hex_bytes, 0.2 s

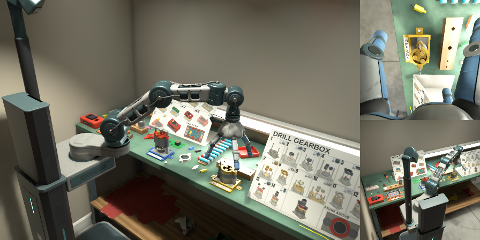R 220 642 1074, 0 100 0, 100 0 10, 160, tips 0 -93 158, 121 0 141, 0 93 158, -120 0 142. Base. Camera 791, 1 41 91, 100 -1 0

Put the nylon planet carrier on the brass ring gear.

82C7CF7F68008007F209780086E7FE800800800800798802800800800800800800
